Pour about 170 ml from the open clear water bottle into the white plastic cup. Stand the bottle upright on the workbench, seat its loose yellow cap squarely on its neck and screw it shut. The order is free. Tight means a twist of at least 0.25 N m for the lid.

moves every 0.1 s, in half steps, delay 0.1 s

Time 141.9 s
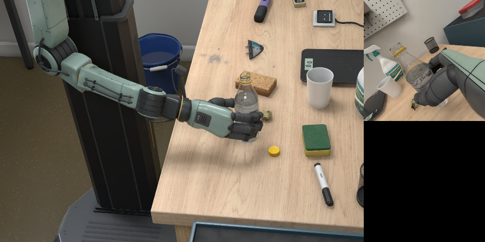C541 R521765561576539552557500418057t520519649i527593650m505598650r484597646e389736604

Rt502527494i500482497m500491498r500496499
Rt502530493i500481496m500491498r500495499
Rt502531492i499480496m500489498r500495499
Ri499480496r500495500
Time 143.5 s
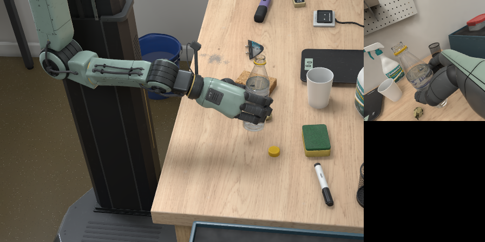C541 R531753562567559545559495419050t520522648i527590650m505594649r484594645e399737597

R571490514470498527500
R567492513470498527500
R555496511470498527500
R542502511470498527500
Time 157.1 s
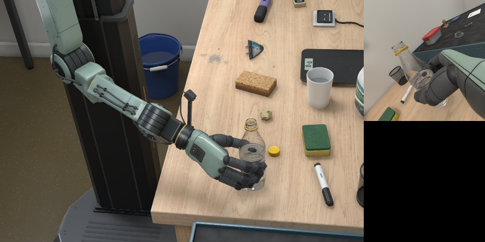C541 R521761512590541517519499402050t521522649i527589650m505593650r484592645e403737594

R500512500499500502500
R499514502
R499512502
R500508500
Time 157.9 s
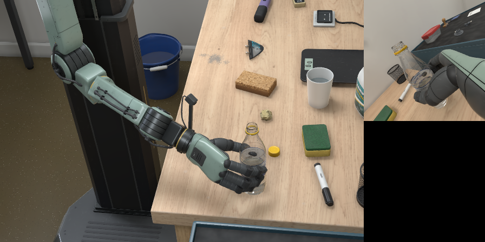C541 R521765513589541517519499402052t521520649i527589650m505593650r484592645e403737594

Ri500501500m500501500r500501500
Rt500501500m500501500r500501500
Rt500499500i500503500m500503500r500503500
Rt499494500i500507500m500507500r500507500
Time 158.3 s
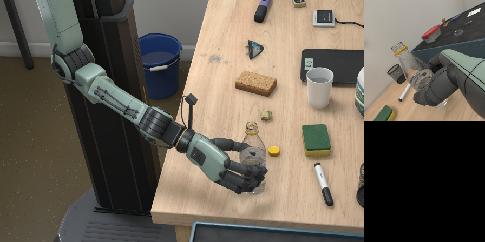C541 R521765513589542517519499402057t521518649i527591650m505595650r484594645e403737594

Rt499491500i500511500m500509500r500510500
Rt498490500m500508500
Rt499495500m500503500r500504500
R500500500t499499500r501500500
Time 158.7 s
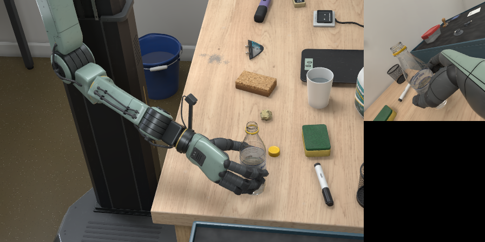C541 R521765513589542517519499402076t520509649i527602650m505604650r484604645e403737594

Rm500498500r500499500
hold
hold
R496500499t500496500i500505500m500504500r500505500
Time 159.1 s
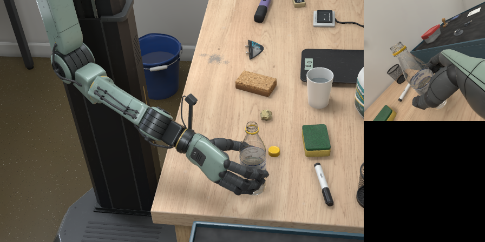C541 R521765513589542517519499402075t519509649i527603650m505603650r484603645e403737594

R490498500t500492500i500509500m500508500r500509500
R480496499t500491500i500510500m500510500r500510500
R470494499
R453488498
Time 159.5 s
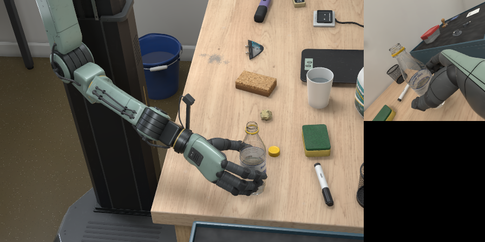C541 R518765512589542517519499402092t519501649i527612650m505612650r484612645e401737596

R440480500499500502500t500500499i500499500m501498500r500498500
R440466513497496507500t500504500i500495500m501494500r500495500
R446454531494494513500t500508500i500492500m500495500
R461440554491492521500t500505500i500496500m500495500r500495500
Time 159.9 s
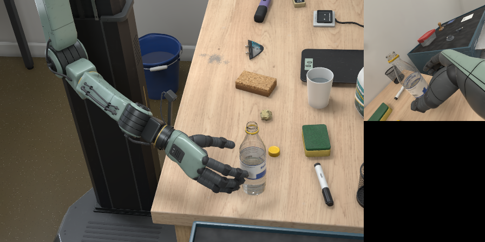C541 R506759514587545517520498402089t519502649i527610650m505609650r484610645e395737604

R478432575487488528500t500504500i500496500m500495500r500495500
R491426588485486531500t500503500i500497500r500495500
R498424594485484534500t500505500m500499500r500495500
R504430593487484536500t500500499i500500499m500499500r500499500
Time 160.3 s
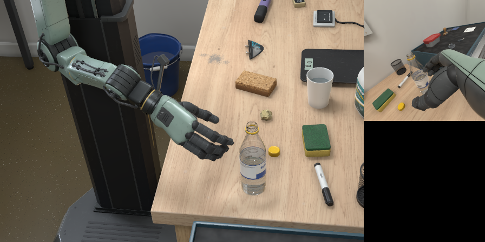C541 R500745531574565518529493404078t519507649i527604650m505604650r484604645e388736608

R509438587486484533500t500502500i500497500m500496500r500497500
R520462570486484533500t500504500i500494500m500492500r500494500
R534490553487484536500t500509500i500491500m500490499r500491500
R551524529487486536500t500511500i500495500m500495500r500495500
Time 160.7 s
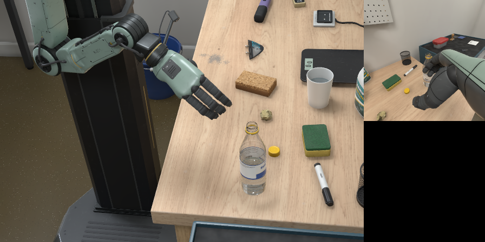C541 R502735548553583516540492409069t519511649i527600650m505599650r484599645e393737600

R566552507486486533500t500504500i500495500m500495500r500495500
R576574492486484533500t500503500i500495500
R581586483486486533500t500504500i500497500m500498500r500497500
R579588482488488531500t501517498i500491499m500495499
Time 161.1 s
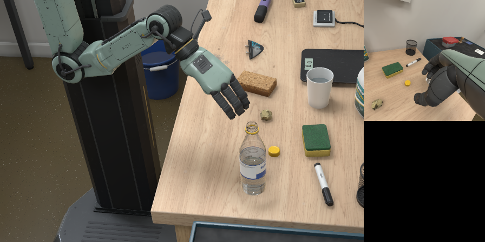C541 R515749548529595511551494414055t520518649i527593650m505592650r484593645e411737592

R576586482486488530500t500501500i500499500m500499500
R567576485487488526500t500497500
R557564487489490520500
R540546492491494514500m500501500
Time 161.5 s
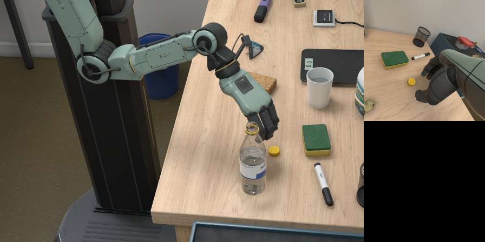C541 R530767544506600504559499420050t520522648i527591650m505591650r484592645e427734588

R527528496495496509500
R513514497496498505500
hold
R500500500
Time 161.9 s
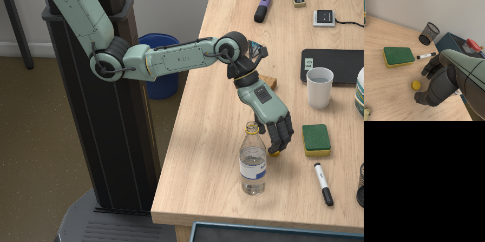C541 R535773543499600500562500421052t520520648i527591650m505591650r484592645e431732587

hold
Rt500501500i500499500m500499500r500499500
R502506501t500505500i500496500m500496500r500495500
R504512501t500506500i500497500m500498500
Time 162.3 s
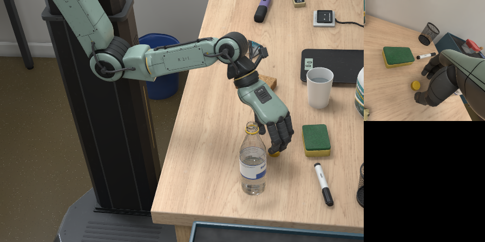C541 R535773543500600500562500421051t520521648i527591650m505591650r484592645e431732587

R506522502t500500501i500499500r500499500
R506528502t500501500i500498500m500498500r500499500
R507530501t500507499i500495500
R504530501t500501500i500499500m500499500r500499500
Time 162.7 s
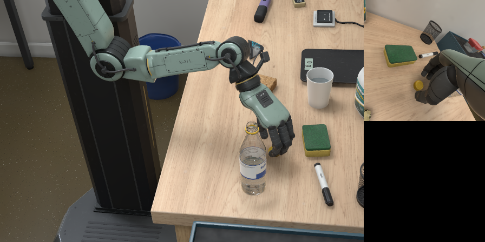C541 R536778543500600500562500421045t520524649i527588650m505588650r484589645e432732587

R503522500t499500500m500499500
R500514500t500497500i500502500
Rt500499500
hold
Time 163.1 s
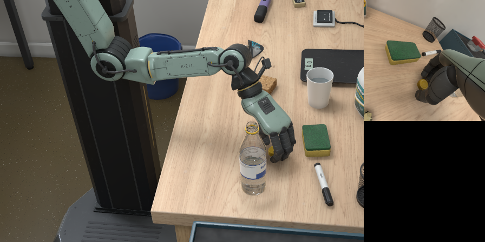C541 R537782543500600500562500421042t519526648i527587650m505587650r484588645e432732587

Ri500499500m500499500r500499500
Rt500504500i500496500m500496500r500495500
R500500500t500505500i500495500m500495500
Ri500495500m500495500r500495500
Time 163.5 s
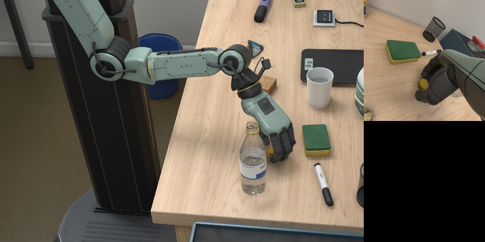C541 R537782544500600500562500421039t519527649i527585650m506584650r484585645e432732587

Rt500504500i500495500m500495500r500495500
Rt500504500i500495500m500495500r500495500
Ri500495500m500495500r500495500
Rt500504500i500495500m500495500r500495500
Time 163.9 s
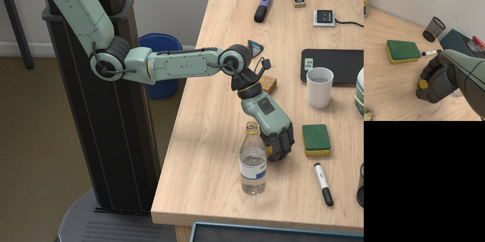C541 R537782544500600500562500421028t520532649i527578650m506578650r484579645e432732587

Rt500499500i500495500m500501500r500495500
Rt500503499i500498499m500499499r500495500
Rt501516496i500493498m500496498
Rt502525493i500490496m500493498
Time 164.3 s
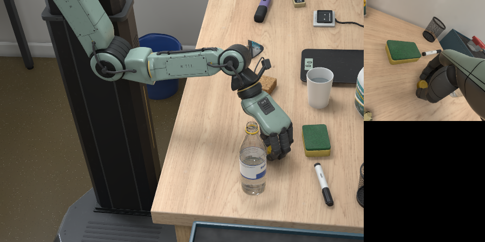C541 R537782544500600500562500421026t520532649i527575650m505577650r484573645e432732587

Rt502523494m500493498
Ri499488496m500491497r500499500
Ri499487496
hold
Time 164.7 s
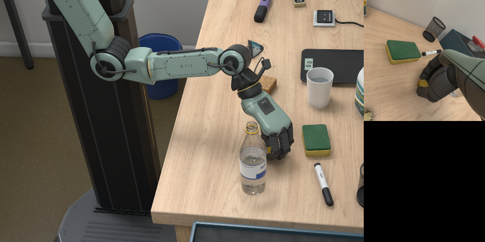C541 R537782544500600500562500421022t520535648i528576650m505577650r484571645e432732587

hold
R500492500
R500484500
R498472499500496500500
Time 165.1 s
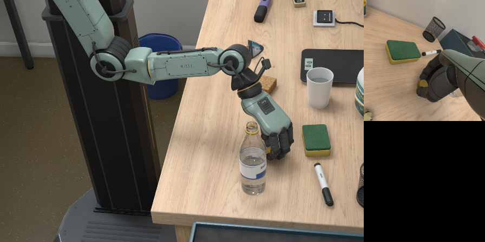C541 R537781544500600500562500421022t520535648i528576650m505577650r484571645e432732587

R497460497498490499500
R495446493497484497500
R490434490495476496500
R489426486497468495500
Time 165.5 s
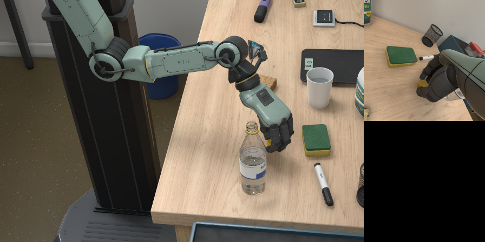C541 R536771542502600498569497427022t520535648i528576650m505577650r484571645e430733587

R485424483494460495500t501523492i499486495m501490496
R485424480492456494500t502526491i499484495m501489496
R484424479491452492500t502529489i499483494
R482426478491450492500
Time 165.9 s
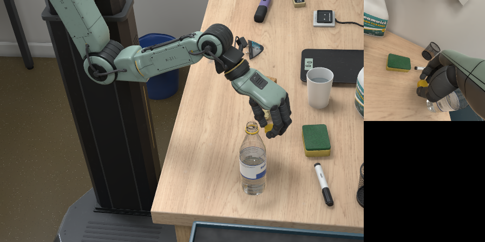C541 R533754539508600494587490452022t520536648i527576650m505577650r484571645e427733584

R482426478492450494500i499482494m501488495
R483424476493452492500t502528490
R483426476493452492500
R479432472492452494500
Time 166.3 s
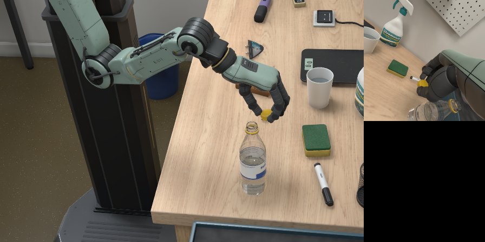C541 R530738534517598491598482489022t520536648i527576650m505577650r484571645e429731576

R475440467492452494500
R472454459494456495500
R468468454495460496500
R468482451495468496500
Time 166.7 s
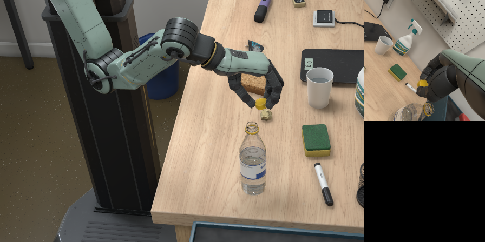C541 R524726526525597492594478524021t520536648i527576650m505577650r484571645e432727565

R468494454497474497500
R473502460498482499500
R478506470498488499500
R485506480500494500500
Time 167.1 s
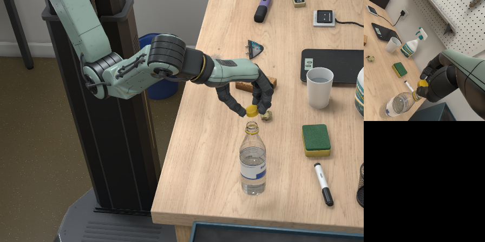C541 R518725517529596494588476541022t520536648i527576650m505577650r484571645e432725557

R492504488t500525492i500484495
Rt499519494i500487496m501490496
hold
Ri499488496
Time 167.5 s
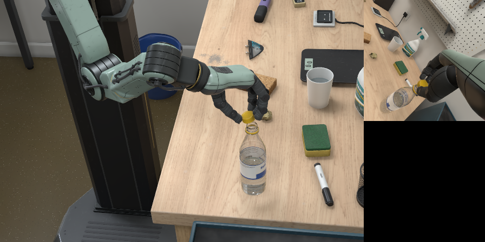C541 R516725515529596495587476543022t519535648i528575650m505577650r484571645e431724557

R500500500t501520494
R500502500
R498512499
R497520497
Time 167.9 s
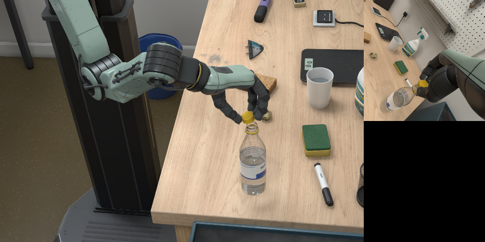C541 R517726515529596494587476543022t519535648i527575650m505577650r484571645e431725557

R500518497
R503510497
R507504498500500503500
R513502497501500508500
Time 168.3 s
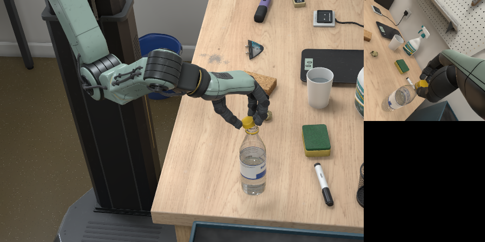C541 R517729514528596495587477543022t519535648i527575650m505577650r484571645e431725557

R514502499504498521500
R513502497506500531500
R510502498506500533500t501522493
R508504499506500531500
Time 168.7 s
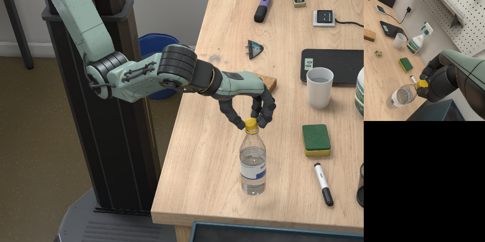C541 R519730513511599498590491542022t519535648i527575650m505577650r484571645e440719552

R503504500503500518500t502523493i499487496m501489496
R500506500t502526491i499485495
Rt502528490i499484494m501488495
Rt503529490i499483494
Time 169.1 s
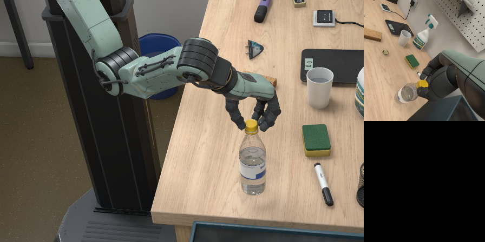C541 R519731514500600500591500542022t519535648i527575650m505577650r484571645e443716550

R500506500m501487495
hold
R500506500500502500500
R497508500500516500500
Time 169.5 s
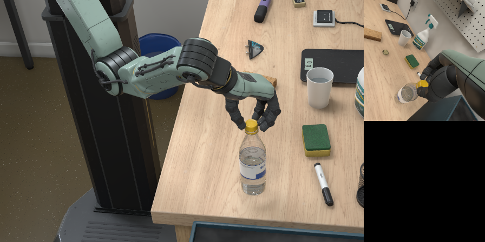C541 R519731514500600500591500542022t519535648i526575649m505577650r484571645e443717551

R497510500500534500500
R500510500500556500500
R502512501502572501500
R502512501500578500500
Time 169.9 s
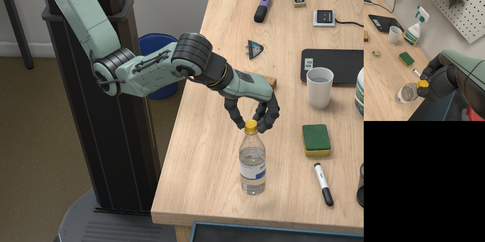C541 R519731514500600500599500512022t519535648i526574649m505577650r484571645e439722557

R501512498500580500500
R501512498500580500500
R501512498499580502500
R501512498499580502500
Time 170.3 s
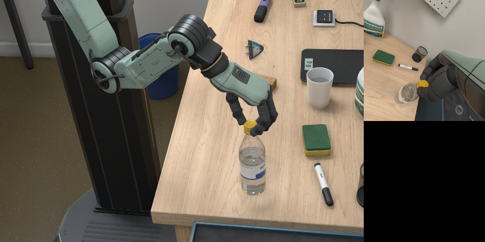C541 R520731514501600500589499454022t519535648i526574649m505577650r484571645e438726567

R501512498500578500500
R500512497502578501500
R500512497500578503500
R500512497500580503500
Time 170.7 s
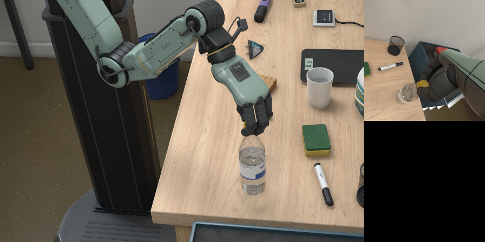C541 R520731513501600501547500412022t519535648i526574649m505577650r484571645e443725572

R500512497499578502500
R498512499499562502500
R498512499500544503500t501522493i500488496m501490496
R498508499500524503500t500508498i500496499m500497499
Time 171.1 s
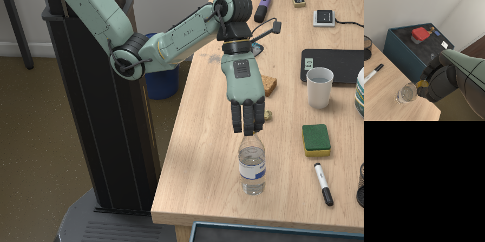C541 R520731513501600500498500400022t519535648i526574649m505577650r484571645e451721573

R497506500t500499500i500501500m500501500
R497504500r500501500
R500502500t501500500i500501500r500502500
Rt501500500i500501500m500501500
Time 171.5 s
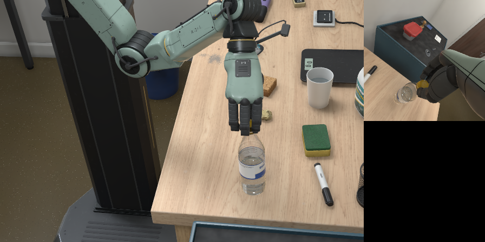C541 R520731513500600499491499400026t519533648i527576649m505579650r484571645e452720573

R500500500t501498500i500503500m500503500r500504500
R497496500501496498500t501494500i500508500m500507500r500509500
R498490499501490498500t500490500i500513500m500510500r500514500
R498480499500480500500t500490500i500512500m500509500r500515500
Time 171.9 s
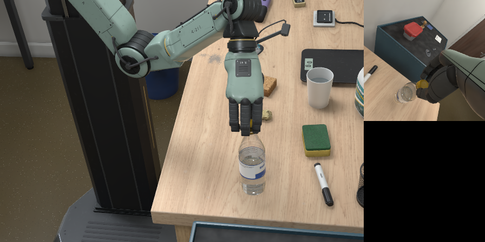C541 R520731513500600500494500400034t520529649i527581650m505583650r484578645e452721573

R500472500500470500500t500494500i500507500
R500470500500464500500
R500474500500466500500
R499486502500478500500
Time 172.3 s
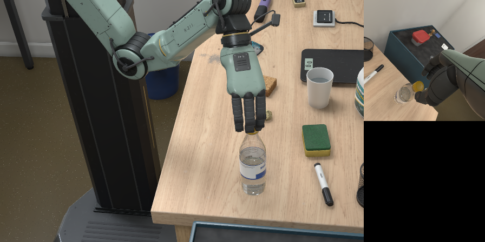C541 R520725512500600500517500401050t519521649i527591650m505591650r484591645e450721571

hold
hold
hold
Rt505503501i501505501m500501500
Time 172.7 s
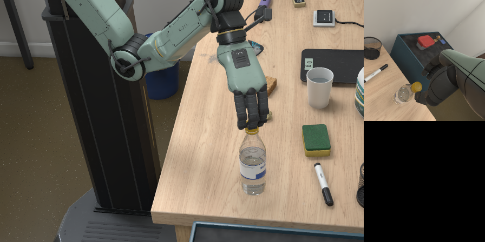C541 R520724513500600500523500403051t519521649i527591650m505591650r484591645e450721571

Rt534518498i502523499m500516503r500506501
Rt558544484i504550490m500545501r498529501
Rt559567463i506569471m501571488r496553493
Rt527578448i506556469m501566477r495567476
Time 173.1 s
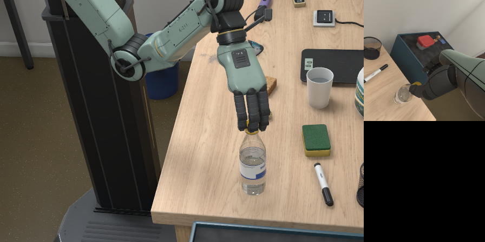C541 R520724513500600500523500403057t566548643i530627646m505621654r483609648e450721571

Rt494563454i503526481m501546473r496552472
Rt482537472i501508492m500522482
Rt486514491i500504495m500511489r499511490
Rt492505499r499504496
